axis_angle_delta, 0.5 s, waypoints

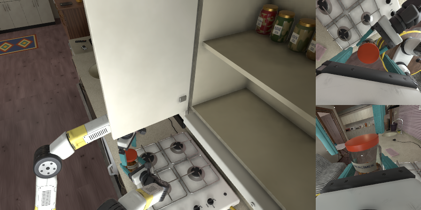R 498 -80 1199, 53 82 -23, 84 -54 0, 80. L 490 -92 1282, 0 0 -100, -100 -1 0, 110. Camera -143 -463 2219, 72 24 -65, 31 -95 -1

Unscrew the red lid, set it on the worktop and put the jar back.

right position: 0.0 0.0 0.0; gripper: 7.0
left position: 0.0 0.0 -0.5; gripper: 7.0
